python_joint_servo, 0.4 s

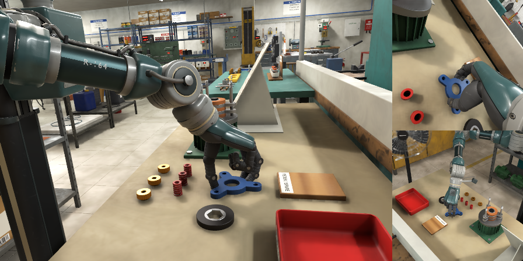R joints 93 75 -112 111 69 -37 23, 512 -268 14, 0 0 -100, 92 39 0, 51, tips 16 13 125, 24 79 125, 6 81 125, -10 40 60, -21 40 55. Torso joints 611. Base. Camera 484 -772 264, -6 96 -28, 100 5 -7
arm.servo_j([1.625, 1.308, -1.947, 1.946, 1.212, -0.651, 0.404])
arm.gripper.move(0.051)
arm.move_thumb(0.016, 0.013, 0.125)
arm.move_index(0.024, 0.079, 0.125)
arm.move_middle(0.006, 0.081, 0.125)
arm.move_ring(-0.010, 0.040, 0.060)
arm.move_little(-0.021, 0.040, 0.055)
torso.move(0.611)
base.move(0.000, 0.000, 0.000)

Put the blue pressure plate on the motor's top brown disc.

arm.servo_j([1.654, 1.319, -1.928, 1.960, 1.252, -0.699, 0.379])
arm.gripper.move(0.037)
arm.move_thumb(0.018, 0.048, 0.115)
arm.move_index(0.022, 0.064, 0.123)
arm.move_middle(0.006, 0.060, 0.120)
arm.move_ring(-0.010, 0.041, 0.057)
arm.move_little(-0.021, 0.041, 0.052)
